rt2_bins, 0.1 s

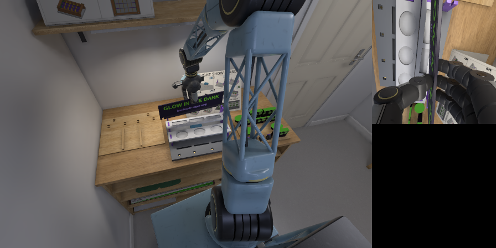R 666 -136 1131, 6 -8 -99, 100 -7 7, 0, tips 0 -12 175, 30 9 177, 0 10 178, -30 10 177. Base. Camera 11 174 1780, 59 -25 -77, -38 -92 0

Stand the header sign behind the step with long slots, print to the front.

0 133 120 125 128 126 122 255 128 128 128 128 128 128 128 128 128 128 128 128 128 128 128
